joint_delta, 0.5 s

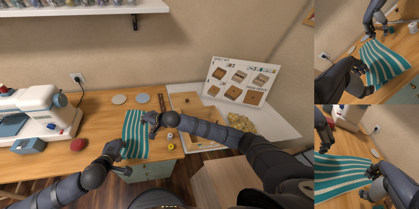R joints 40 33 -66 110 28 -55 29, 489 -8 79, 12 11 -99, 73 67 16, 41, tips 15 19 125, 21 75 126, 4 75 125, -12 75 122, -28 77 109. L joints 10 50 -60 136 -11 -71 66, 369 135 57, 18 -4 -98, -97 18 -19, 41, tips 15 -19 124, 21 -75 125, 4 -75 125, -12 -75 122, -28 -77 109. Torso joints 697. Base. Head -8 48. Camera 128 -11 657, 66 -9 -74, -14 -99 0

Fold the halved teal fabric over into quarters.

R191505509667005464732513t500493500i500507500m500507500r500506500l500507500 L395584490488284701591513t500506500i500493500m500494500r500494500l500494500 B500500500
